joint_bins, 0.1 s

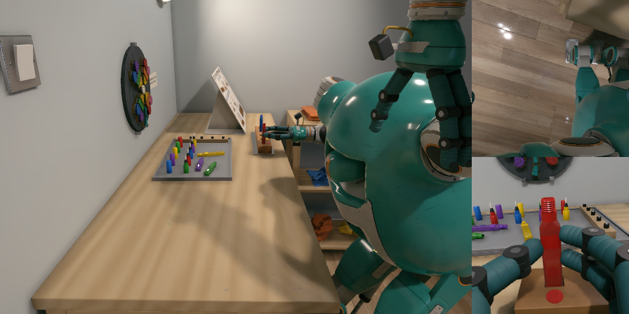R joints -49 1 43 133 -10 31 152, 162 -514 77, 97 -26 1, -26 -97 -1, 11, tips 0 -14 145, 12 15 146, -12 15 146. L joints 170 106 -82 131 -35 115 -17, 242 285 309, 0 0 -100, 0 -100 0, 126, tips 0 75 145, 12 -74 147, -12 -74 147. Torso joints 362. Base. Camera 580 645 441, -23 -91 -35, -97 25 0

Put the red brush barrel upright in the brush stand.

129 128 127 127 128 129 127 0 128 128 128 128 128 128 128 128 128 128 128 128 128 128 128 128 255 128 128 128 128 128 128 128 128 128 128 128 128 128
